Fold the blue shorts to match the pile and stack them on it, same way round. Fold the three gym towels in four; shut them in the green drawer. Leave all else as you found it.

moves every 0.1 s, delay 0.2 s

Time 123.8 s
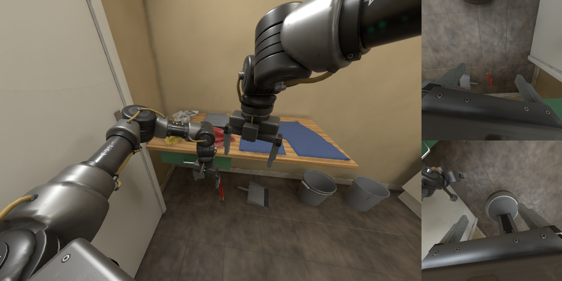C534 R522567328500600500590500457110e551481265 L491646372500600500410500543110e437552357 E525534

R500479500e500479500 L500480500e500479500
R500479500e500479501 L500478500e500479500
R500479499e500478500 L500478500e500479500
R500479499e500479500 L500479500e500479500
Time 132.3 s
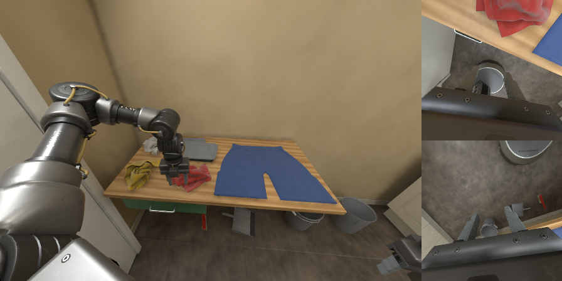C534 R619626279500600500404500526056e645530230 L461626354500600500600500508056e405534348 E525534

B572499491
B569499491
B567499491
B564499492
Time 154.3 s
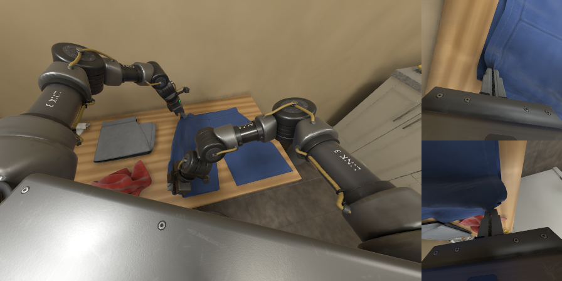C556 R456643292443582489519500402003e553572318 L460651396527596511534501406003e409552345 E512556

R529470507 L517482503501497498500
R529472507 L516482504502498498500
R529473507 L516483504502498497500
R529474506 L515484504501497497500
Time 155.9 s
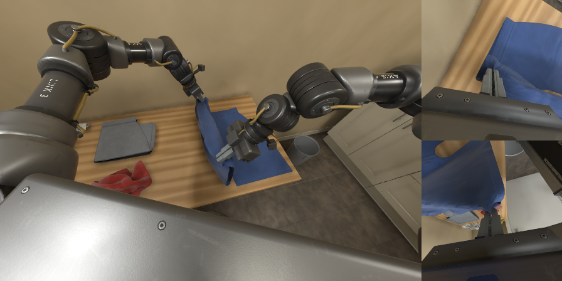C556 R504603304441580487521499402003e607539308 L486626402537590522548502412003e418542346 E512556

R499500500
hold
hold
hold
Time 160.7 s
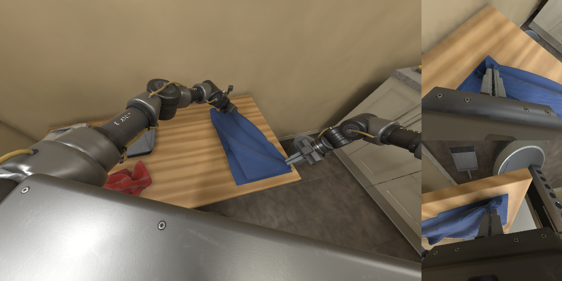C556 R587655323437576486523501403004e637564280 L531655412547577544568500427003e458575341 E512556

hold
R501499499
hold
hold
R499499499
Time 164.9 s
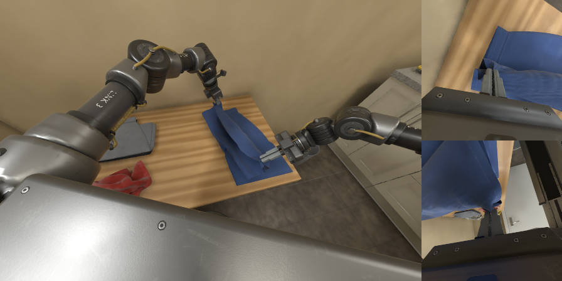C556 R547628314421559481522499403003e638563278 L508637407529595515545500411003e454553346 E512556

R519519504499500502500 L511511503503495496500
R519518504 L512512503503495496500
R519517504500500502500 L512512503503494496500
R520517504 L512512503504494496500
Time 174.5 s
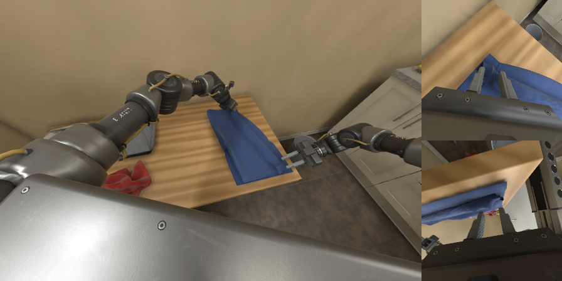C556 R581649320415550481522500402032e635568281 L529650411542582539569500427032e460569342 E512556

R511487503501499496500 L497483497499500501500
R509488502501500496500 L497484497499500501500
R508489502501500497500 L497487497
R507491501500500498500 L498488498
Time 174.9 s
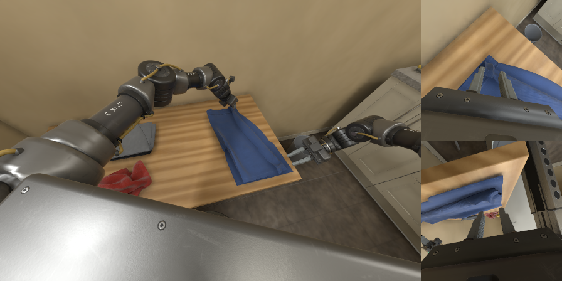C556 R586643322419555481523500403032e637561280 L528642410540583538569500427032e456562344 E512556

R506493501500500498500 L498491498499500501500
R503496501
L500498500
hold
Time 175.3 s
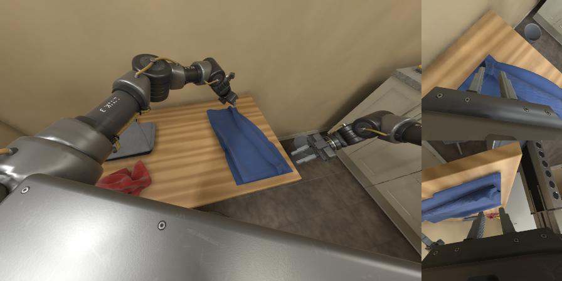C556 R589640322420558482523500403032e638558279 L527638409540584537569500427032e455559345 E512556

hold
R495500503501499498506 L497498497500499500500
R490500506502499495515 L493496493500498500503
R484500509503498492500 L488495491499497501500
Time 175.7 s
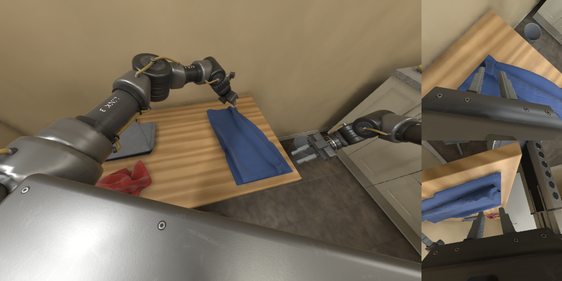C556 R589640322421558482523500403032e638558279 L527638409540584537569500427032e455559345 E512556

R482500510503497490513 L485495489498496502505
R479501513504496487500 L484494487497494502500
R478501515505496485512 L482492486497493502500
R476500516505496485500 L481491485497493502500
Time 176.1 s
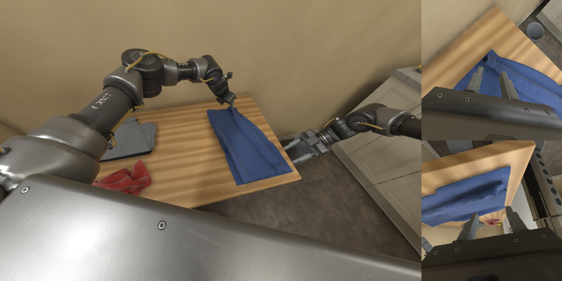C556 R582641326429568481526501404060e636555282 L523636405536585538572500431037e449557347 E512556

R475500516505495485513 L480492483497493502505
R474500516505495485500 L480492483497493502500
R475500516505496484513 L481492484497494503500
R476501517505496484500 L479492483496494503500
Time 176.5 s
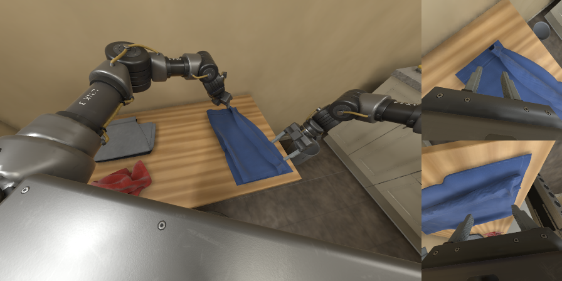C556 R572641333446583482533501406085e629550291 L515632399530588538579500439042e441553348 E512556

R476503516506496485504 L477493480496493503505
R477505516506496486500 L474493478494491503500
R478507515506496486504 L471494476492488503503
R479509514506496487500 L468496473490487504500
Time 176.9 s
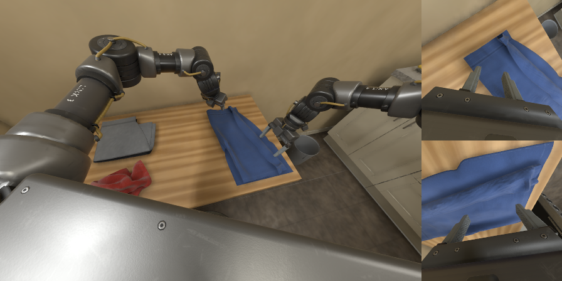C556 R562642340467593487539501408101e617545302 L506629391523590536585500447047e435549348 E512556

R479511514506497487503 L465497471490486504503
R480512513506497488500 L465497471490486504500e483487498
R481511512506496488500 L466497472490486504500e488481498
R485511510505497489500 L469498473490487504500e489476497
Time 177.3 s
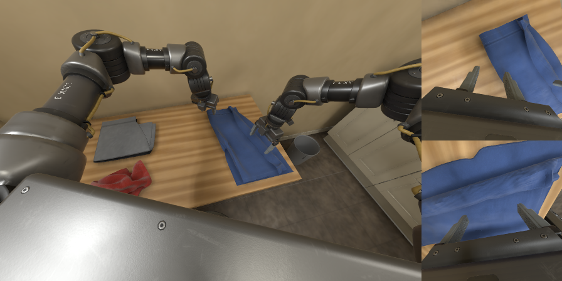C556 R554646346486599493543500410108e602544311 L492627380512595528593498464053e428546348 E512556

R488511508505498491500 L474498475490489503500e490480497
R492514504 L477500479491491503500e490486497
R496512503 L481499482492492502503e491487497
R499512501 L485500484492493501500e490491497
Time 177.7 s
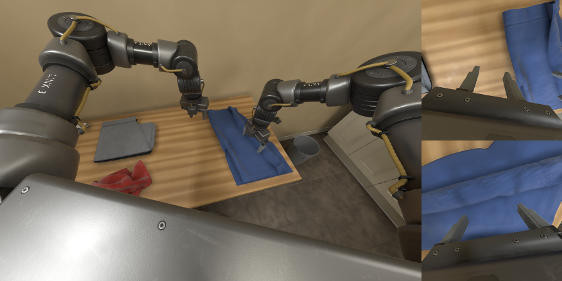C556 R547652350500600500547500412108e586547317 L479627369503599515598499482053e421537346 E512556

R500512500 L486499486493493501500
R499511500 L488500488493494501500
R499509500 L489500490494495501500e493494498
R500507500 L491500491496496501500e495492498
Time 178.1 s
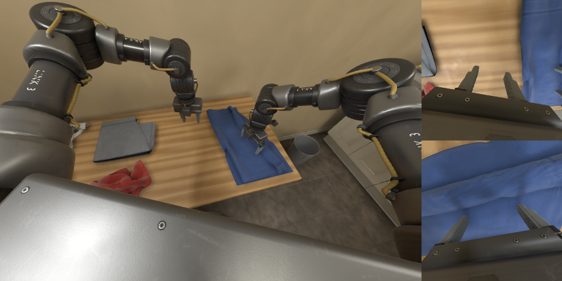C556 R547656350500600500547500412108e585549317 L473626363501600506600499491056e418535346 E512556

R501506500 L493499493497497500500e496492498
hold
R500501499 L499500499
hold
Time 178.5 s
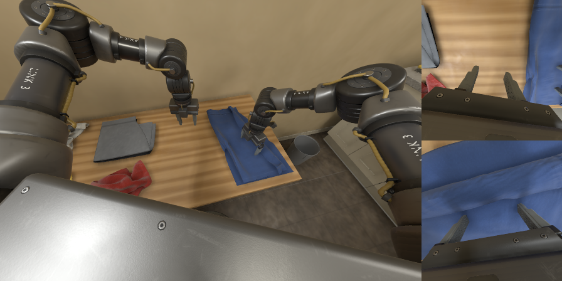C556 R547659350500600500547500412108e584552317 L470626360501600501600499496056e416533345 E512556

R500500500
hold
R501500500
R503500500
R507500500
R510500500
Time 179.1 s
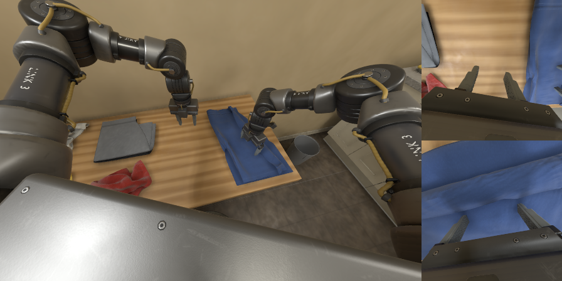C556 R547659350500600500547500412108e584553317 L470626360501600500600499496056e416533345 E512556

R512500500
R514500499
R515500499
R516500499
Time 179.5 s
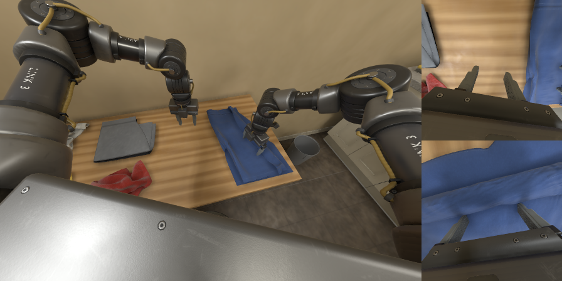C556 R551659350500600500547500412108e588552316 L470626360501600500600499496056e416533345 E512556

R515499500500499499500
R515499500
R515500500500500500500
R515500499
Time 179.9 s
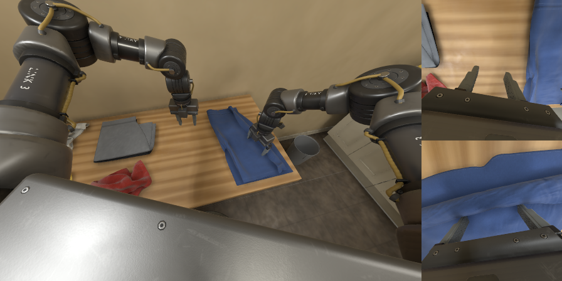C556 R557659350500600500547500412108e591552315 L470626360501600500600499496056e416533345 E512556

R516500499
R516500499
R512500499
hold
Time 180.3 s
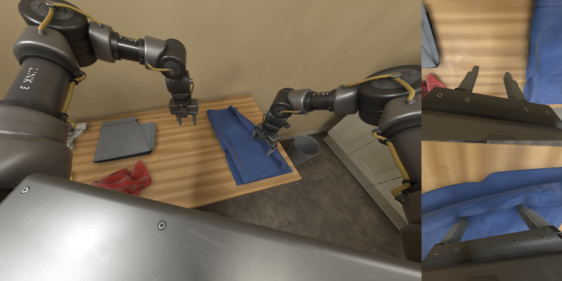C556 R563659350500600500547500412108e595551314 L470626360501600500600499496056e416533345 E512556

hold
hold
hold
hold
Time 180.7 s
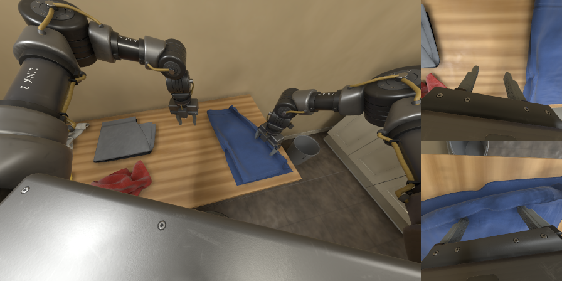C556 R566659350500600500547500412108e597551313 L470626360501600500600499496056e416533345 E512556

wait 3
R506499500
R512499499
R516499499
R516499499
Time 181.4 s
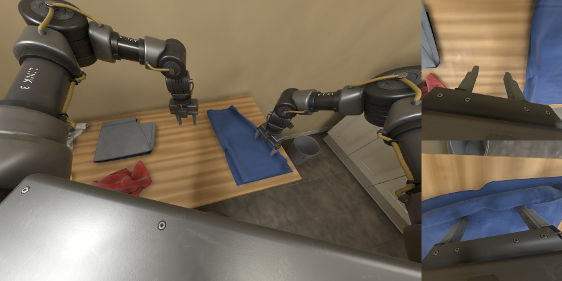C556 R567659350500600500547500412108e598551313 L470627360501600500600499496056e416532345 E512556

R515499500
R515499500
R516500499
R516500499
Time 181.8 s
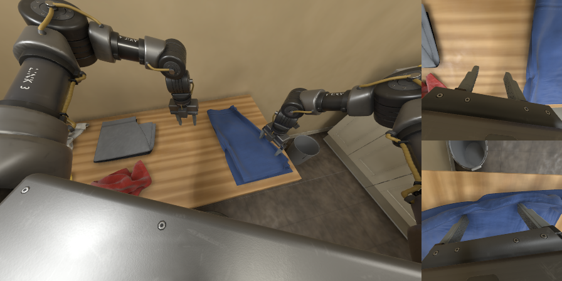C556 R573659349500600500547500412108e602550311 L470626360501600500600499496056e416533345 E512556

R516500499
R515499500
R513499500
R512499500
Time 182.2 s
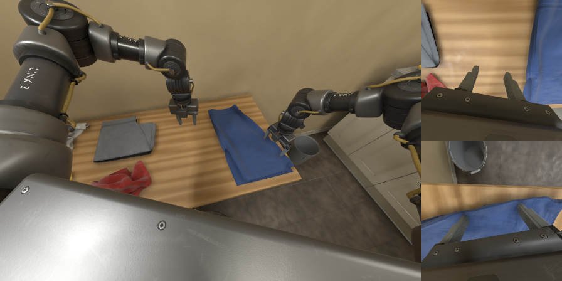C556 R580659349500600500547500412108e606549309 L470626360501600500600499496056e416533345 E512556

R509500499
R506499499
R503497501500502500500
R502494503500505500494
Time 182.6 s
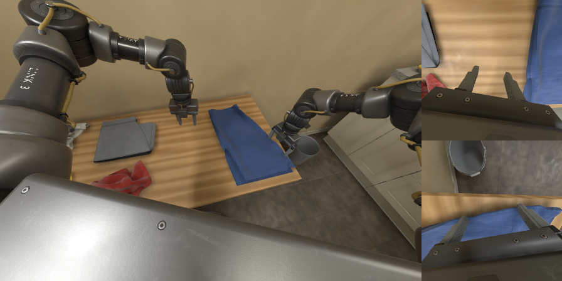C556 R585658349500600500547500412108e608549307 L470626360501600500600499496056e416533345 E512556

R501490505500508500500
R501487507500511500490
R501483509500513500500
R501481509500515500495
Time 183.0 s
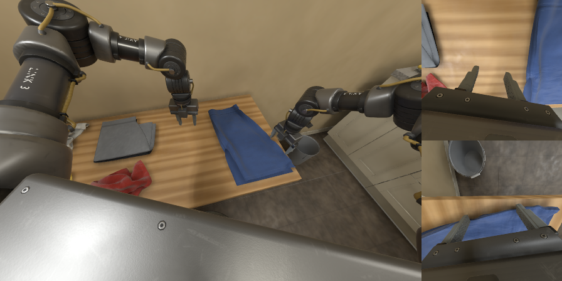C556 R586656350500600500542500409102e609548307 L470626360501600500600499496056e416532345 E512556

R501481509500516500500
R501481510500516500495
R501481510500515500500
R502480510500515500494
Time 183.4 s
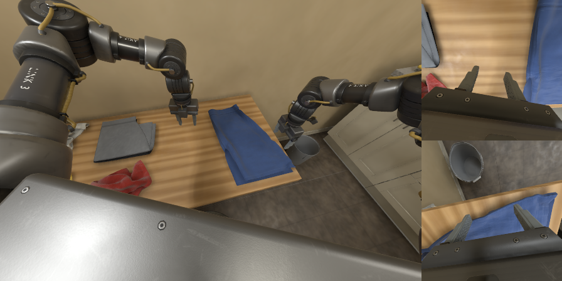C556 R586649354500600500522500402093e608545307 L470626360501600500600499496056e416533345 E512556

R502481510500515500500
R501481510500515500496
R501482509500514499500
R501485508500512499500
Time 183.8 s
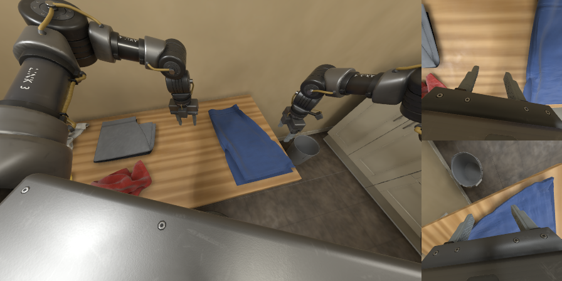C556 R587640358500600500497500400078e607541308 L470626360501600500600499496056e416533345 E512556

R501489505500509500500
R501492504500507500500
R501496502
R500498501
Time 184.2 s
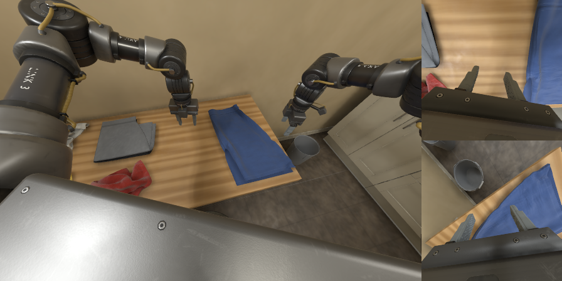C556 R587635361500600500483500402078e606539308 L470627360501600500600499496056e416533345 E512556

hold
hold
hold
R498501500500503501497 L505502499500499500500
R496503501500505501500 L510504498500498500497
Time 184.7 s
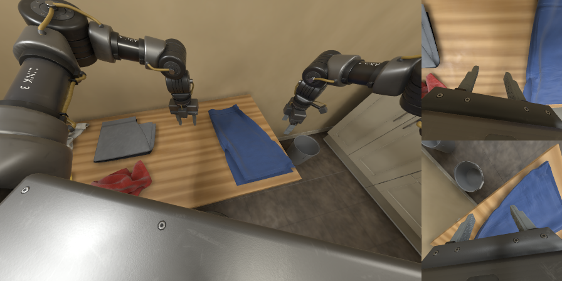C556 R587634362501600500480500402078e605539308 L470626360501600500600499496056e416533345 E512556

R495504502499509500500 L515506498500497500500
R494505502499511500500 L518507498500496499500
R492505503499514501500 L521509497500495499496
R491505503499516501495 L523509497500495499497
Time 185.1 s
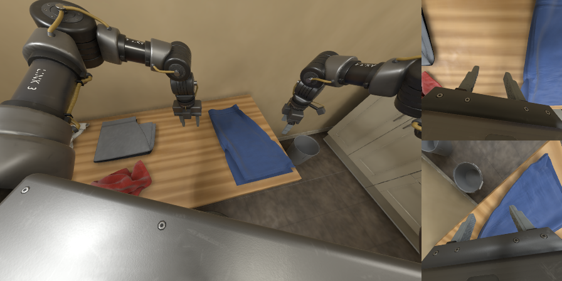C556 R586635362500600499471499404075e604540309 L474628360501600500600499499053e419534346 E512556

R490506503499517501500 L526510496500495498500
R491507503499517501500 L527510496500495498500
R491506504499517501500 L527511496500494498500
R490506503499517501497 L527511497500494499497
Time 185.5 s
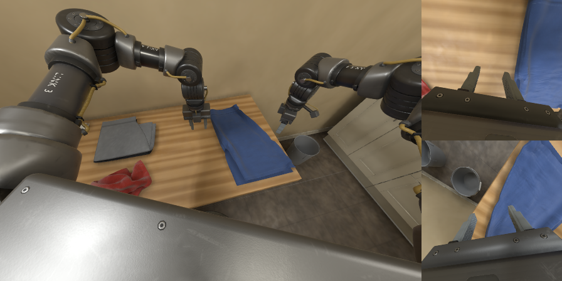C556 R582637364498600498450497414070e601543311 L484632358503600500600497507050e426538347 E512556

R489506503499517501500 L527510497501494499500
R490506504499517501500 L526510496501495499500
R491507504499517501500 L525511496500495498500
R491508503499517501496 L524512496500495498497
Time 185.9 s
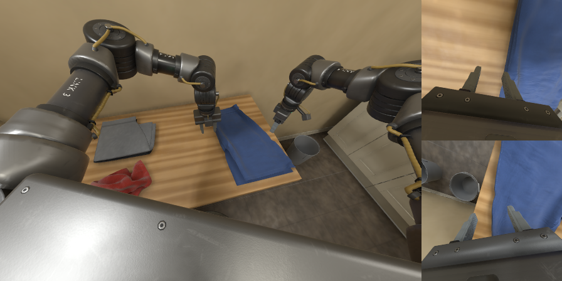C556 R578640365496600497430495429067e598547312 L495637357504600501599496515047e436542348 E512556

R491510503499516501500 L522513497500495499500
R491512502499514501500 L520514497500496499500e520508498
R492515502499512500500 L516516497e516510499
R493517501500510500500 L512517497
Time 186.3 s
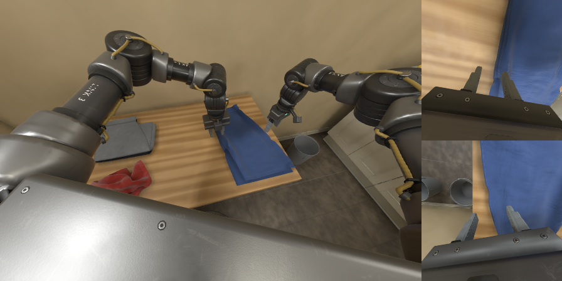C556 R574644367494600497415493447063e595552314 L505642355506600501597494522044e445547347 E512556

R494517501500508500500 L507518497
R495515501500507500500 L506515498
R496513500500506500500 L505512498
R497510500501504500500 L504510498
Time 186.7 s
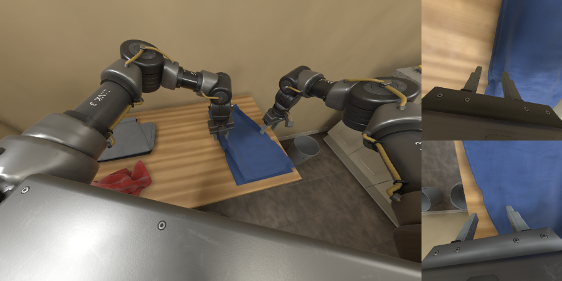C556 R571650367493600497409492459063e592557315 L509649354506600501597494523044e450552346 E512556

R498505500501502500500
hold
L500500500
hold
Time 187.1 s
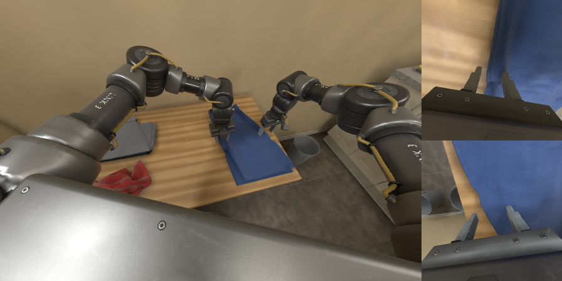C556 R570654367493600498407493464063e591561315 L511652354506600501597494523044e452555346 E512556

R500500500
R500501500 L500501500
R500502500 L500503500
R499504500 L500505500
R499505500 L501506500
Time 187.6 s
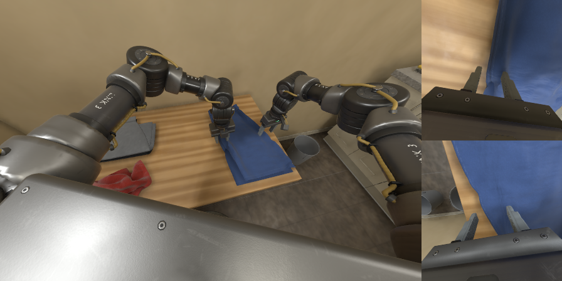C556 R570654367493600498407493464063e591561315 L511653354507600501597493523044e453555346 E512556

R499506499 L501507500
R500507499 L501508500501500500500
R500507500499500499500 L501508500
R499506500 L501507500
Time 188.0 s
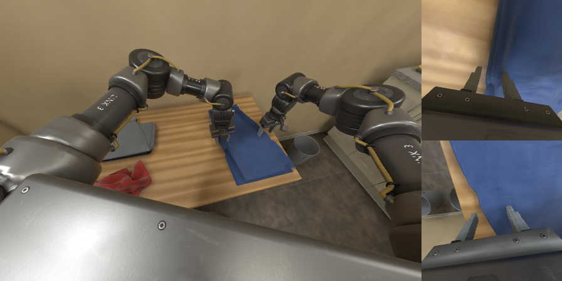C556 R570656367493600498407493464063e590562315 L511655354507600501597493523044e453557346 E512556

R498505500 L501507500
R499505500 L501506500
L501504500
R500502500
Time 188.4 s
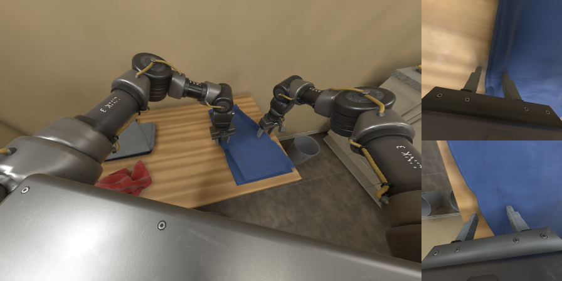C556 R570659367494600497407493464063e588564315 L512659354506600502597493523044e455560345 E512556

hold
hold
hold
hold
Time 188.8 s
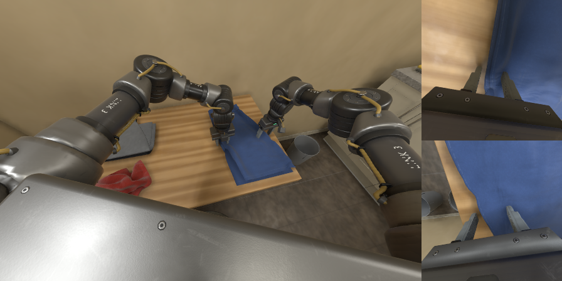C556 R570660367494600497407493464063e587565315 L512659354507600502597493523044e454560345 E512556

L500501500
R500502499 L500502500
R500503499 L500502500
R500503500 L501502500
R500502500 L501503500
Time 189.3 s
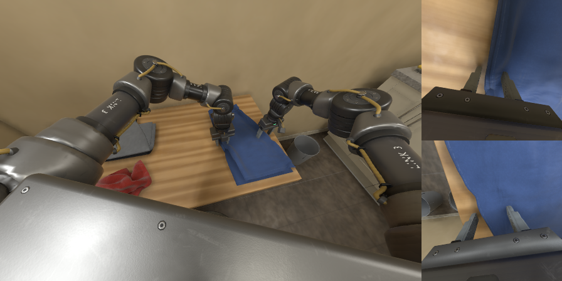C556 R570660367494600497407493464063e587565315 L512660354507600502597493523044e454561345 E512556

R499503500 L500503499
L500503500
hold
L500502500
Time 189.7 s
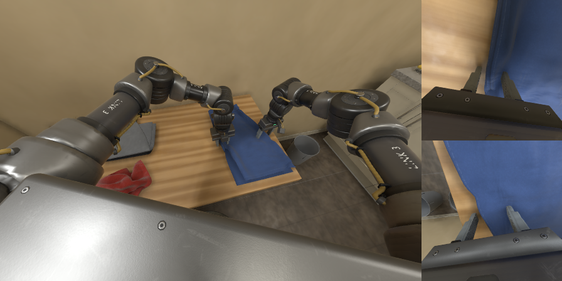C556 R570661368494600497407493464064e587565316 L512661354507600502597493523044e455561345 E512556

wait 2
R499503499500500501492 L500503500499500500495
R497503499500500502500 L501503500
R496502498500500502485 L501502500499501500491
R494502497499499502500 L501502500500501500500
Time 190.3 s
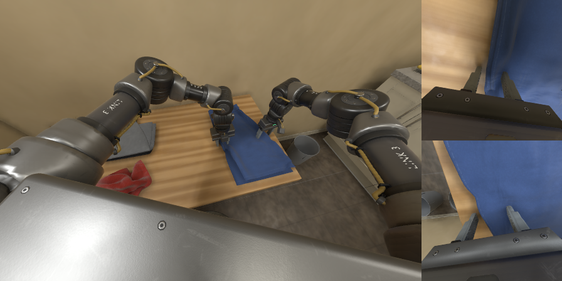C556 R570661368494600498407494464064e587565316 L512661354507600502597493523044e455562345 E512556

R495502498499500502492 L500503500500500500493
R494502498499500502500 L500503500500500499500
R495502498499500502490 L500503500500500499495
R495502497499500502490
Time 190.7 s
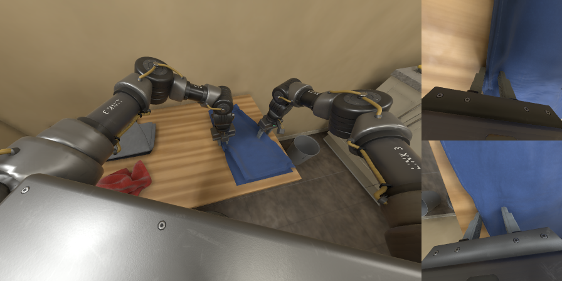C556 R568661367492600497407491464042e588565315 L513661354508600502597492522029e455562345 E512556

R496502498499500502493 L500503500500500500494
R496502498499500502500 L501503500500500499500
R497502499499500502492 L500503500500500499495
R496502498499500502500 L500503500500500498500
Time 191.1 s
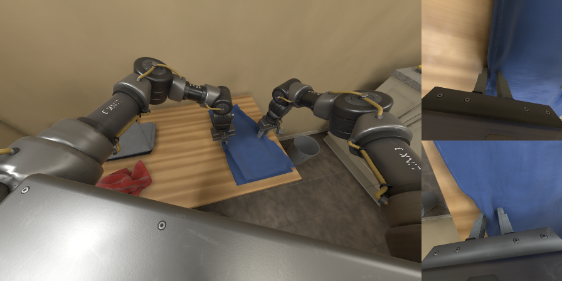C556 R566661366489599496407489464026e589566315 L514661355510599502597490522019e454562345 E512556

R496503499498500503492 L500503500500500498495
R496502498498500504500 L501503500500500498500
R496502498498500504493 L501503501500500498494
R496503498498500505493 L502503501500500497494
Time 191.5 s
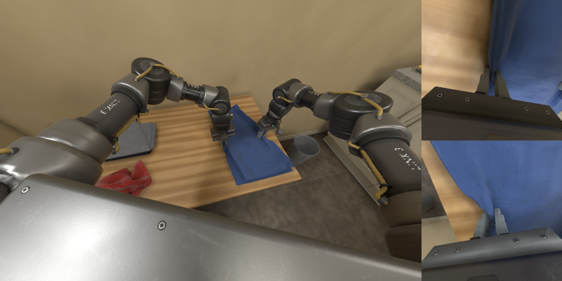C556 R565660366485599494408484464014e588566315 L514661355513599503597486522012e452562346 E512556

R497503499498500505500
R498502500 L500503500500500499500
hold
R500503500
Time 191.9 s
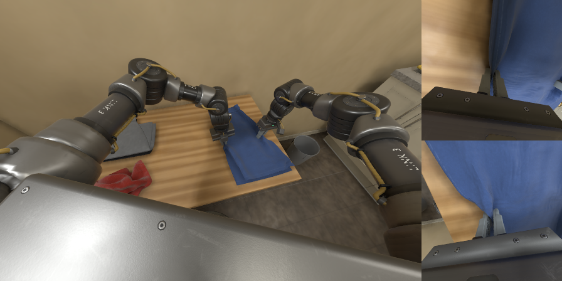C556 R564660365479598493409478465009e588567315 L515660355516599503596483522008e450563346 E512556

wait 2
R499500500 L500501501
R499497500 L500498501
R500494500 L500494501
R500491500 L500492500
